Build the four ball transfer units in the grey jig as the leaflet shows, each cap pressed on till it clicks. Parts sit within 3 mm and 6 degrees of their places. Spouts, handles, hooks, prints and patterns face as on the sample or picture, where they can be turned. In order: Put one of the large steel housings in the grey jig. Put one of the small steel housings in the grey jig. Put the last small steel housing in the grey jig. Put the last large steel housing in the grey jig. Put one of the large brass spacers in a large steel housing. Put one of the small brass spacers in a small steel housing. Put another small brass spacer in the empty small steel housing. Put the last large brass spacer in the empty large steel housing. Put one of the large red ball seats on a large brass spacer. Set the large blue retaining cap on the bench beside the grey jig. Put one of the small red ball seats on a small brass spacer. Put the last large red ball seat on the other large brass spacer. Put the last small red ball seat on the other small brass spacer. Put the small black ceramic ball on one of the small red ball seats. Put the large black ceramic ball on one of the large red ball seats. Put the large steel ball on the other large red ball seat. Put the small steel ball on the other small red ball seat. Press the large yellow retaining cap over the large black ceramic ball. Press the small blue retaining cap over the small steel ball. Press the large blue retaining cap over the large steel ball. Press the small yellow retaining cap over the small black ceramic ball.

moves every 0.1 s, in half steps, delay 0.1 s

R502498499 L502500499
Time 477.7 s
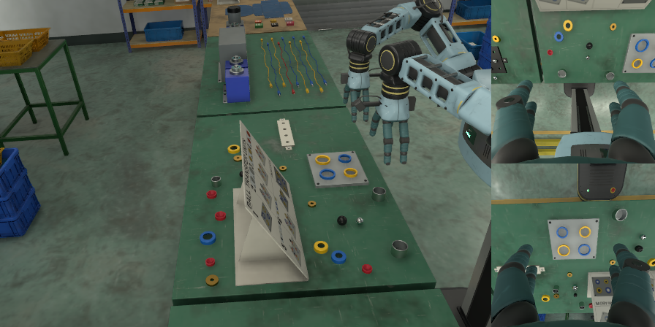C534 R578661567500600500501500400112t519434631i519566631m481566631r481434631e639601612 L577641477500600500499500600112t519566631i519434631m481434631r481566631e614600411

R503498501
R502498510501504502500
R502496528499508503500e516506510
R502494548500514504500e530512517 L504498498
R504492566498518505500e542520525
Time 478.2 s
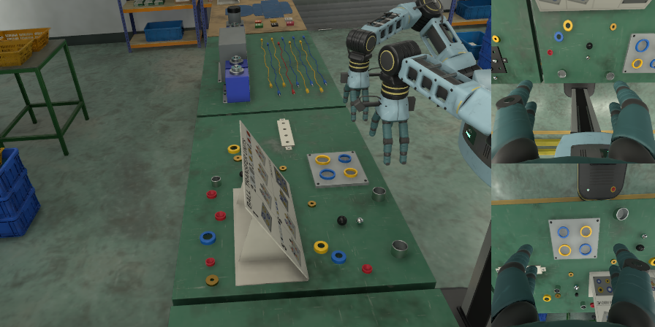C534 R578661568499600500499500400112t519434631i519566631m481566631r481434631e640602613 L577641477500600500499500600112t519566631i519434631m481434631r481566631e613600411

R508496582496522506500e552530532
R513502593494524507500e559542537
R518514593490524507500e560556541
R520526588486522504500e553570540
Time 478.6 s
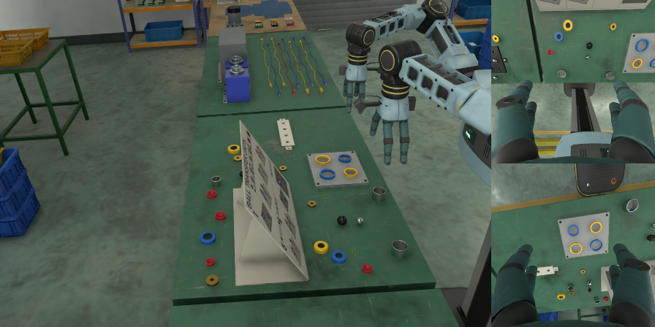C534 R579661581496600497488497401112t519434631i519566631m481566631r481434631e649607618 L577641477500600500499500600112t519566631i519434631m481434631r481566631e614600411

R520540572486518502500e543584538
R516554550484512498500e528592533
R509564525483504497500e506602528
R500568496483494497500e486604522
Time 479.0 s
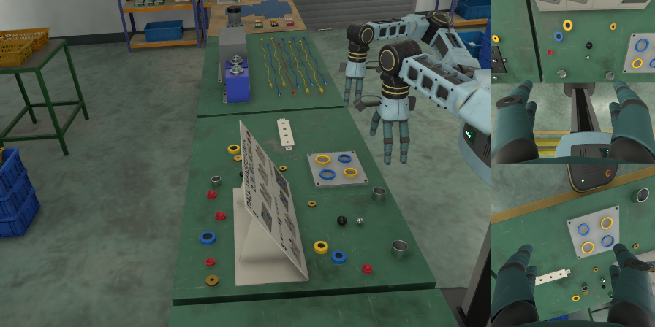C534 R581666594493599489477487404112t519434631i519566631m481566631r481434631e657620625 L577641477500600500499500600112t519566631i519434631m481434631r481566631e613600411

R490568469487484495500e464604516
R482562445492476497500e443596504
R474552428498470496500e425578494 Le499500503
R471540421504466498500e415558488
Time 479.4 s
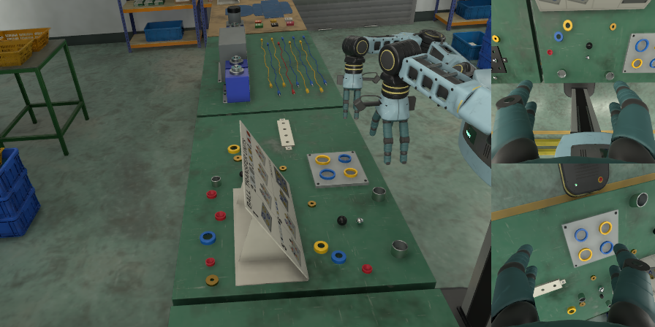C534 R580678591496598479483479404112t519434631i519566631m481566631r481434631e653636628 L577641477500600500499500600112t519566631i519434631m481434631r481566631e613600411

R470526419511462500500e410536481
R470518424516462502500e407516474
R474508433521464504500e415500472
R477502444522468505500e429488475
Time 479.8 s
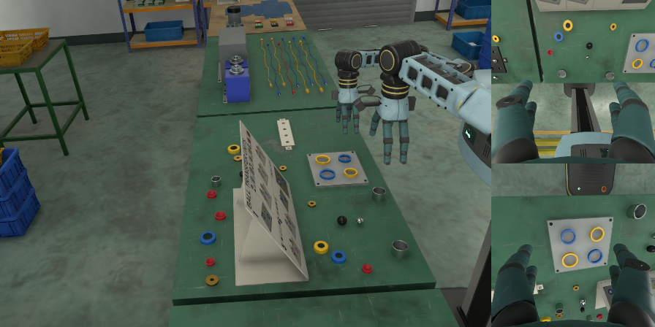C534 R575684579501599483502483401112t519434631i519566631m481566631r481434631e639644625 L577641477500600500499500600112t519566631i519434631m481434631r481566631e614600411

R483498457522474505500e441484476
R486496469518480505500e453482479
R491494480514486502500e467486484
R495496489510490502500e478488490
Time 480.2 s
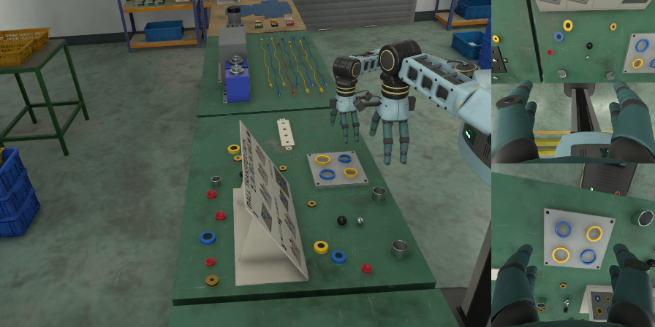C534 R571684571501600497520497402112t519434631i519566631m481566631r481434631e627641621 L577641477500600500499500600112t519566631i519434631m481434631r481566631e614600411

R498496495
hold
hold
hold
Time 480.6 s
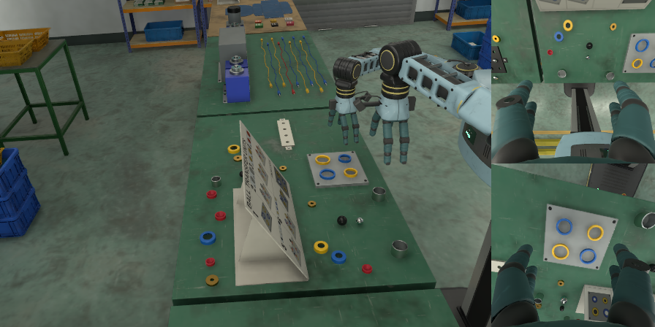C534 R570684570500600500523500403112t519434631i519566631m481566631r481434631e626640620 L577641477500600500499500600112t519566631i519434631m481434631r481566631e614600411

hold
hold
R505498498
hold
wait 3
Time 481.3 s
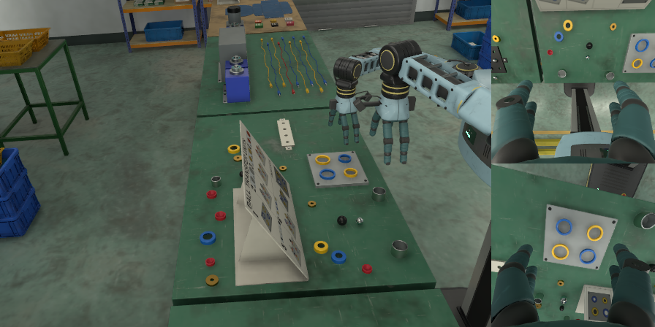C534 R570684570500600500523500403112t519434631i519566631m481566631r481434631e626640620 L577641477500600500499500600112t519566631i519434631m481434631r481566631e614600411

B500498502
B501492508
B502483517
R501500502 B504474526
B505466534
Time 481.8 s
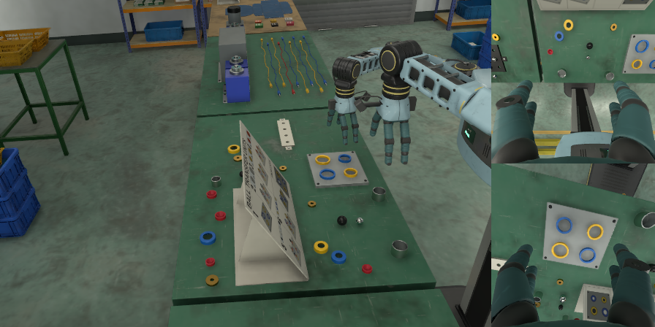C534 R568683569500600500525500403112t519434631i519566631m481566631r481434631e623640622 L577641477500600501496499600112t519566631i519434631m481434631r481566631e615600413

B507459541
B508453548
B509447554
B510442559
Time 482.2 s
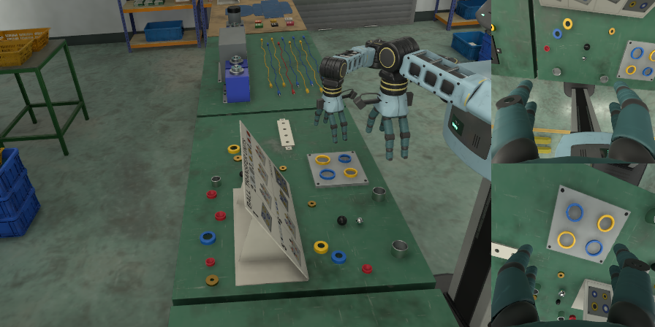C534 R558683573500600500536500407112t519434631i519566631m481566631r481434631e607641631 L577641482500600500485500599112t519566631i519434631m481434631r481566631e622600422

B511438563
B512436565
B512435566
B512435567
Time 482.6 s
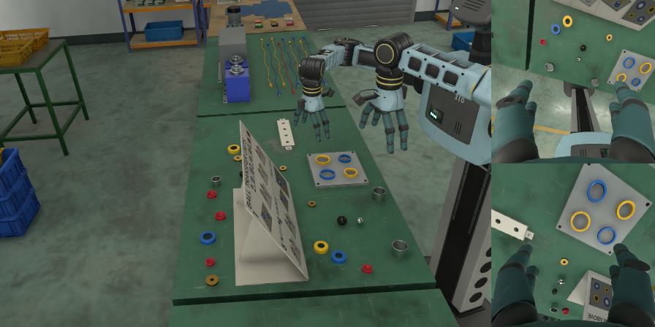C534 R541683576500600500552500415112t519434631i519566631m481566631r481434631e579641641 L577641490500600500468500595112t519566631i519434631m481434631r481566631e632600439

B511436566
B511437564
B510440560
B510445556
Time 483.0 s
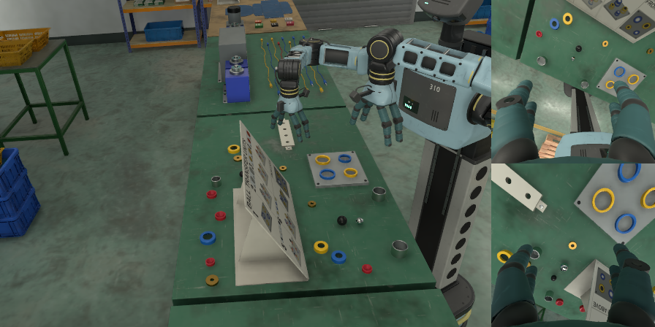C534 R523684576500600500567500426112t519434631i519566631m481566631r481434631e548641647 L574641498500600500450500587112t519566631i519434631m481434631r481566631e638600458

B509451551
B507457544
B505463537
B504471529
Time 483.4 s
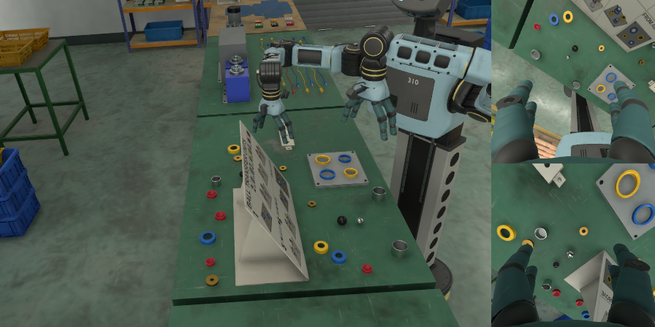C534 R509684573500600500577500437112t519434631i519566631m481566631r481434631e523640647 L571641503500600500438500578112t519566631i519434631m481434631r481566631e641600473

B503479521
B502488512
hold
hold
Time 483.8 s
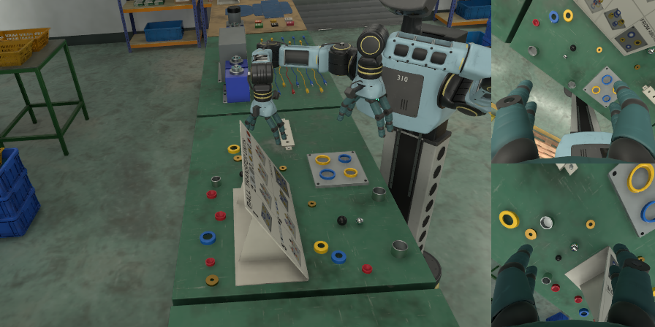C534 R503684571500600500581500442112t519434631i519566631m481566631r481434631e512640646 L569641506500600500433500574112t519566631i519434631m481434631r481566631e641600480

hold
hold
hold
hold
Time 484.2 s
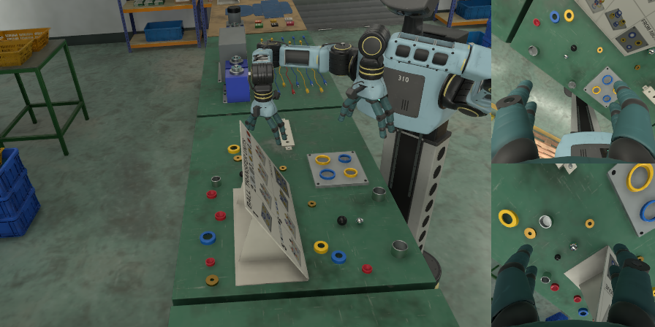C534 R504683571500600500581500442112t519434631i519566631m481566631r481434631e512640646 L570641506500600500433500574112t519566631i519434631m481434631r481566631e641600480

hold
hold
R493502499t500503500i500497500m500497500r500503500 L511496506t500497500i500504500m500504500r500496500
R482506499t500512500i500488500m500488500r500512500 L520494515t500488500i500512500m500512500r500488500
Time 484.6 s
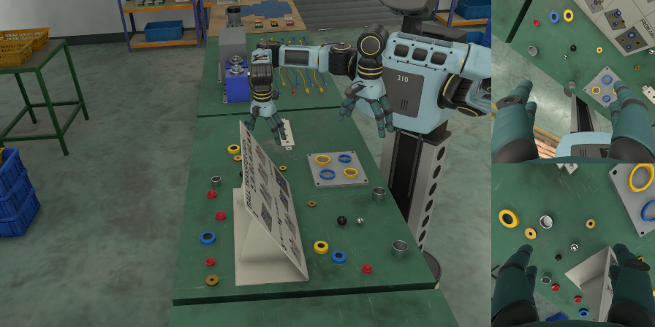C534 R503684571500600500581500442112t519434631i519566631m481566631r481434631e512641646 L570641506500600500433500574112t519566631i519434631m481434631r481566631e641600480

R467512500t500512500 L535502528500498500500t500488500i500512500m500512500r500488500
R457516497t500511500i500489500m500489500r500511500 L545516537t500489500i500511500m500511500r500489500
R453518497t500511499i500490499m500490499r500510499 L551540541t500489500i500511500m500511500r500489500
R452520495t500511500i500489500m500489500r500511500 L550564539500498500500t500489500i500511500m500511500r500489500
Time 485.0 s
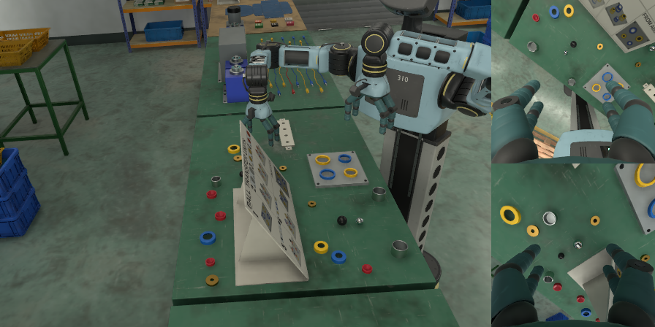C534 R499685571500600500582500442091t519447631i519554632m481554632r481446632e512641645 L574641509500600500432500574091t519553631i519446631m481446631r481554631e644600480

R450520496t500511500i500489500m500489500r500511500 L544582535t500489500i500511500m500511500r500489500
R449520494t500512500i500488500m500488500r500512500 L537592529500498500500t500489500i500511500m500511500r500489500e513518485
R449520494499502503500t500512500i500489500m500489500r500511500 L531596525502498499500t500489500i500511500m500511500r500489500e507520486
R449520494t500512500i500489500m500489500r500511500 L528600523502498499500t500489500i500511500m500511500r500489500e501520487
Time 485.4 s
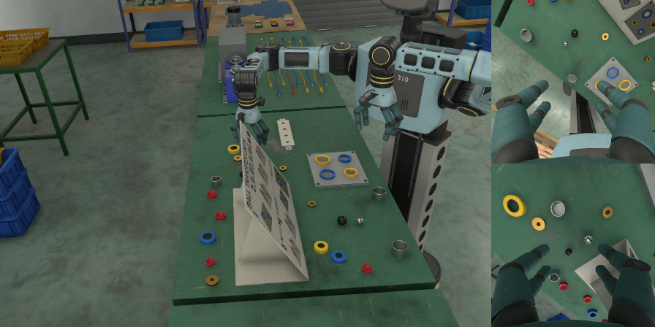C534 R489689570501600500582500442061t519463631i519540631m481540631r481460631e511642642 L582656516500600500432500573062t519538631i519460632m481460632r481540631e648603477

R451520494t500512500i500488500m500488500r500512500 L524600520502496499500t500495500i500511500m500511500r500489500
R450518492t500505500i500488500m500488500r500512500 L523600518t500495500i500505500m500505500r500495500
R450518492t500505500i500494500m500494500r500506500 L523600518t500499499
R449520490t500501500 L523600518500498500500t500492498i500509498m500509498r500491498
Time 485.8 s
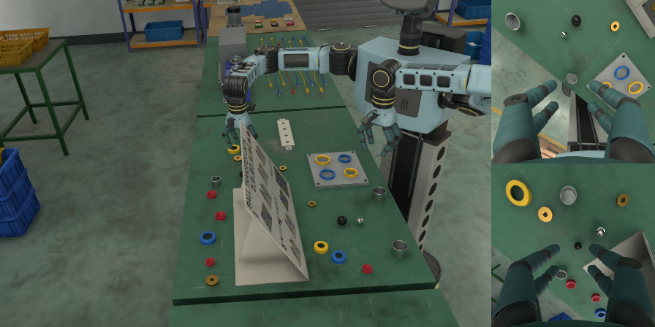C534 R481692569500600500581500441038t519474631i519529631m481529631r481471631e510643639 L585670519500600500430500572045t519531631i519470632m481470632r481530632e647606475

R451520489t500507499i500492498m500492498r500508498 L523600518t500499499i500502499m500502499r500498499
R452522486t500501499i500498499m500498499r500502499 L523600518t500494499i500511498m500511498r500490498e473526493
R453520484t500500499i500499500m500498500r500502500 L523600518501498502500t500502501i500498500m500498500r500502500e472524495
R454520481501502502500t500498501 L523598516r500502501e468528497
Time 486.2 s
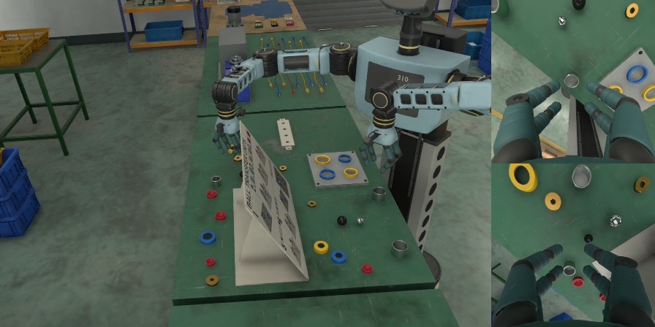C534 R473696567500600500581500441028t519479631i519522631m481522631r481478631e509644634 L588687522501600500430501571035t519526630i519475630m481475630r481526630e643611473

R459520477t500499501 L519586513501496502500r500504501
R463520471 L516570510
R468520464 L510548507
R473522460 L506530504
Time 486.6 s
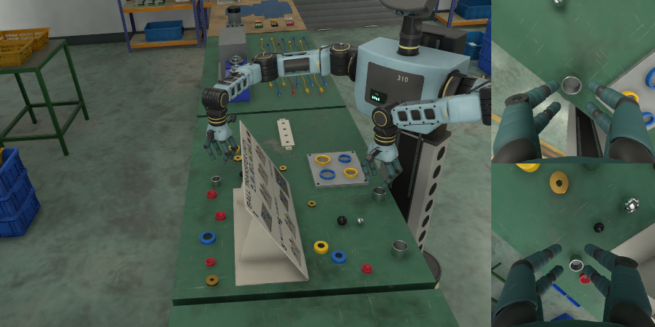C534 R464700563500600501581500441031t519476631i519524631m481523631r481477631e508646624 L591704524500600500428500570039t519528631i519473631m481473631r481527631e637616472

R477526460 L503516503
R482530464
R488526474 L502502499
R496522486
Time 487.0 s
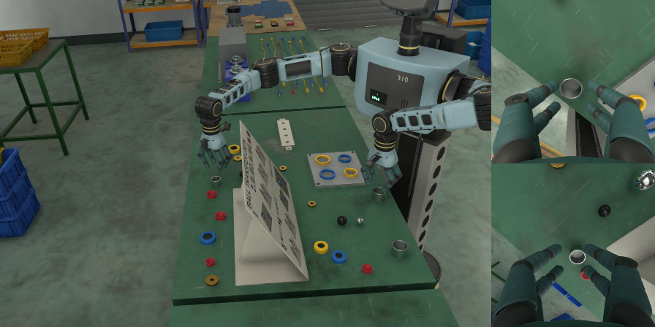C534 R460704557500600501581500441031t519476631i519524631m481523631r481477631e509647616 L591707524500600500428500570039t519528631i519472631m481472631r481527631e636617472

hold
R503508501 L503500501
R503502501
hold
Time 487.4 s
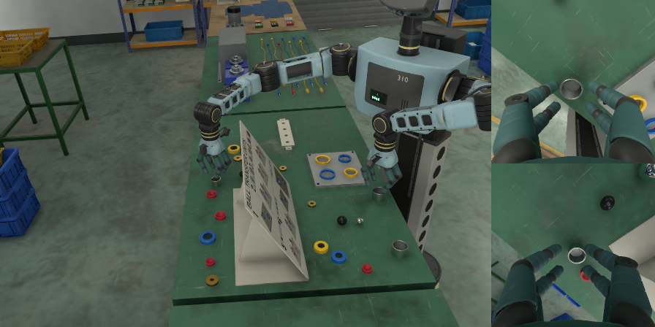C534 R459707555500600501581500441031t519476631i519524631m481523631r481477631e509649614 L591707524500600500428500570039t519528631i519472631m481472631r481527631e636617472

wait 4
L504498500
hold
hold
hold
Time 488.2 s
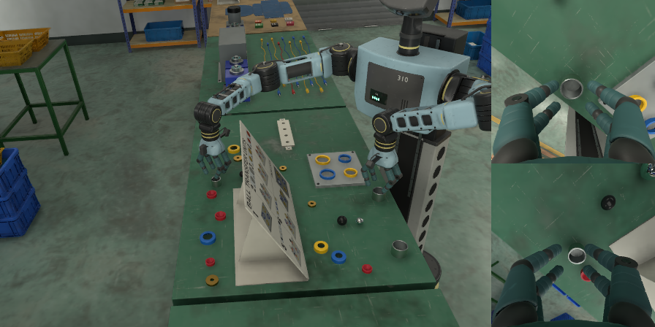C534 R459708555500600500581500441031t519476631i519524631m481523631r481477631e509649614 L592707524500600500428500570039t519528631i519472631m481472631r481527631e636617472

hold
L504508500498500501500
L506516499
L506528499
L506532499
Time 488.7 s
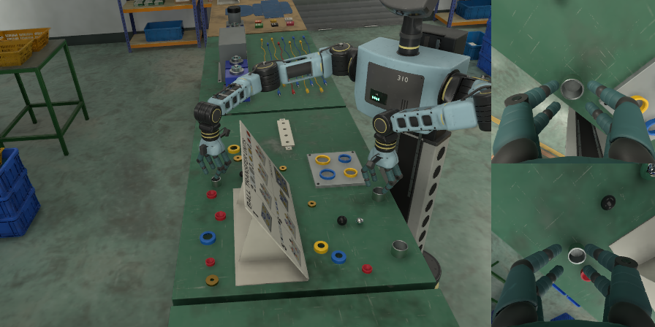C534 R459708555500600500581500441031t519476631i519524631m481523631r481477631e509649614 L592708524500600500428500570039t519528631i519472631m481472631r481527631e636618472

L504532500
L502528499t500495500i500504500m500504500r500495500
L502522499
L502514499t500495500r500495500
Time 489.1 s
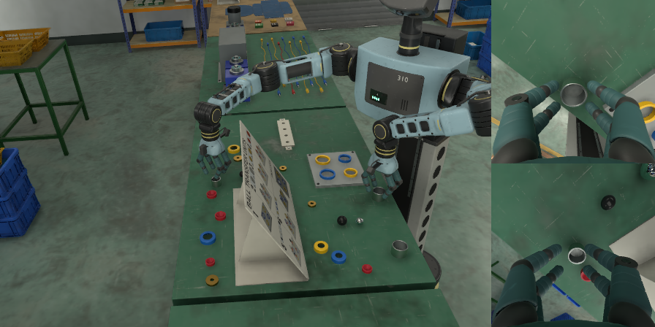C534 R459708555500600500581500441031t519476631i519524631m481523631r481477631e509649614 L592713524500600500428500570037t519527631i519473631m481473631r481527631e634620472

Lt500495500i500504501m500504501r500495500
L503502501t500495500i500504501m500504501r500495500
Lt500495500i500504500m500504500r500495500
Lt500499500i500505500m500502500r500495500
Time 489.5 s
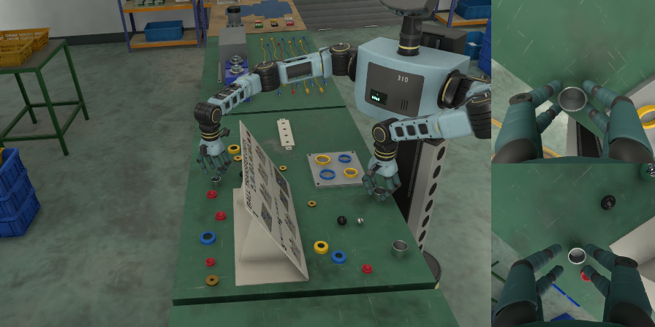C534 R459708555500600500581500441031t519476631i519524631m481523631r481477631e509649614 L592715524500600500428500570026t519520631i519478631m481478631r481521631e633621472

Lt500492497i500514495m500514495r500487495
Lt500483492i500528487m500528487r500474487
Lt500475488i500537479m500537479r500464479
Lt500477489
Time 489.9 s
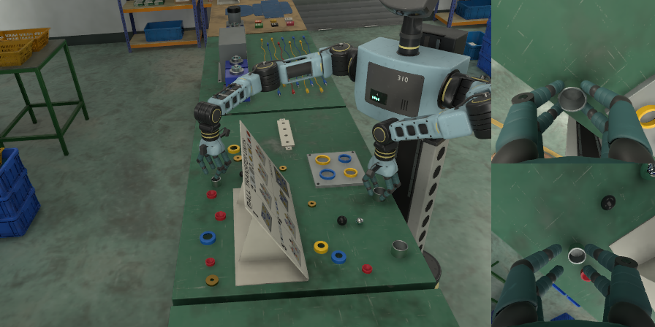C534 R459708555500600500581500441031t519476631i519524631m481523631r481477631e509649614 L592715524500600500428500570020t519517630i519481631m481480631r481518631e633621472

Lt499479490i500534481m500534481r500466480
hold
Lt498481491
hold
L503494501
L503484501
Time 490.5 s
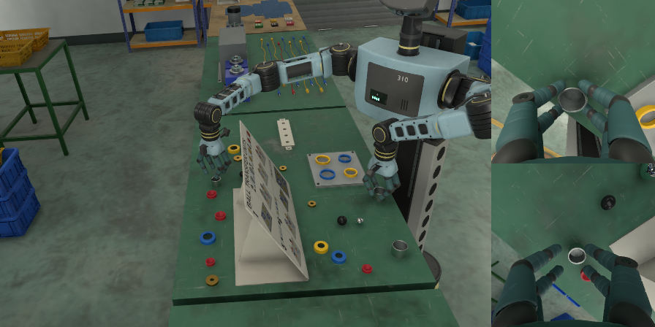C534 R459708555500600500581500441031t519476631i519524631m481523631r481477631e509649614 L592715524500600500428500570016t520514629i519482630m481482630r481517630e633621472

L498466505
L488450512
L468440527e477468521
L445444549
